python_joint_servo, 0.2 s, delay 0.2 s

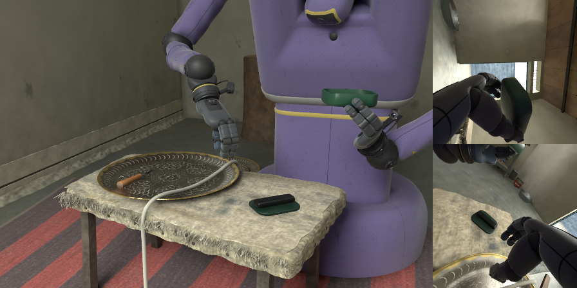R joints 12 45 -25 123 33 -49 -4, 453 -215 410, -1 1 -100, 74 67 0, 49, tips 17 8 106, 26 72 106, 7 72 106. L joints 33 22 -68 80 48 72 85, 485 62 536, 24 -67 70, -94 -34 1, 71, tips 16 2 106, 26 -85 107, 7 -85 107. Torso joints 15. Camera 1345 117 688, -90 -35 -27, -36 93 -1
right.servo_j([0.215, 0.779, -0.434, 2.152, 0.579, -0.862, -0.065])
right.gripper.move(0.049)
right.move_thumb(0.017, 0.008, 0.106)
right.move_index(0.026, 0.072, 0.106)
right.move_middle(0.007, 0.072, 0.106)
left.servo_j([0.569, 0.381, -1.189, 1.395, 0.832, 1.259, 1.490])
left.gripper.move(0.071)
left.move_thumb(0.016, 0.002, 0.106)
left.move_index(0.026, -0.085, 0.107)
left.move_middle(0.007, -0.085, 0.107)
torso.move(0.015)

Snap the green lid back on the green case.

right.servo_j([0.423, 0.511, -0.591, 1.997, 0.433, -0.988, -0.065])
left.servo_j([0.568, 0.385, -1.188, 1.396, 0.831, 1.264, 1.494])
left.gripper.move(0.056)
left.move_thumb(0.020, -0.051, 0.097)
left.move_index(0.026, -0.042, 0.098)
left.move_middle(0.006, -0.060, 0.106)
